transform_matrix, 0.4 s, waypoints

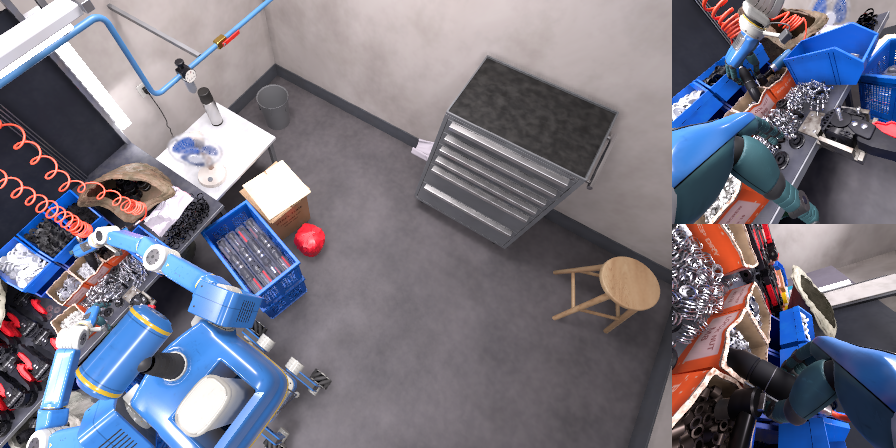R 844 -22 115, 58 5 -81, 29 92 26, 36, tips 15 18 124, 21 71 125, 4 69 125. L 555 114 72, -10 -12 -99, -91 42 4, 96, tips 15 12 123, 21 -106 124, 4 -106 126. Base. Camera -360 -236 1559, 25 -33 -91, -81 -59 -1
right matrix: -0.759 0.286 0.584 0.844 0.386 0.921 0.051 -0.022 -0.524 0.264 -0.810 0.115; gripper: 0.036; thumb: 0.015 0.018 0.124; index: 0.021 0.071 0.125; middle: 0.004 0.069 0.125
left matrix: -0.411 -0.907 -0.095 0.555 -0.900 0.420 -0.117 0.114 0.146 0.038 -0.988 0.072; gripper: 0.096; thumb: 0.015 0.012 0.123; index: 0.021 -0.106 0.124; middle: 0.004 -0.106 0.126
base: 0.000 0.000 0.000

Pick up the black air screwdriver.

right matrix: -0.759 0.286 0.585 0.842 0.386 0.921 0.051 -0.022 -0.524 0.265 -0.810 0.146; gripper: 0.021; thumb: 0.015 0.041 0.118; index: 0.020 0.055 0.121; middle: 0.004 0.061 0.123
left matrix: -0.411 -0.907 -0.095 0.555 -0.900 0.420 -0.116 0.114 0.145 0.038 -0.989 0.072; index: 0.021 -0.107 0.124; middle: 0.004 -0.107 0.126
